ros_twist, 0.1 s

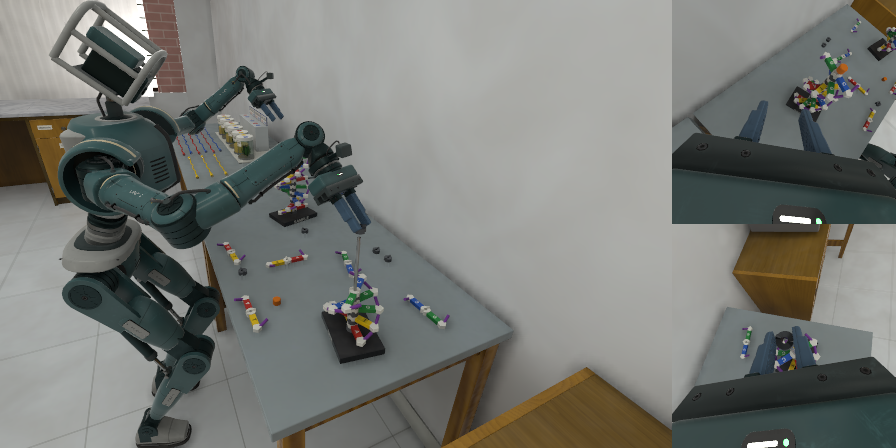R 604 -462 1088, 45 -56 -70, -78 -63 1, 24. L 479 412 1132, 55 -46 -70, -64 -77 0, 44. Base. Camera 412 -1097 1429, 19 87 -46, 98 -20 4

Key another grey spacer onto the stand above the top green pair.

right_twist: {linear: {x: 0.004, y: -0.005, z: -0.049}, angular: {x: 0.02, y: -0.01, z: -0.04}}
right_gripper: {position: 0.015}
left_twist: {linear: {x: 0.000, y: 0.000, z: 0.000}, angular: {x: 0.00, y: 0.00, z: 0.00}}
left_gripper: {position: 0.044}
cmd_vel: {linear: {x: 0.000, y: 0.000}, angular: {z: 0.00}}
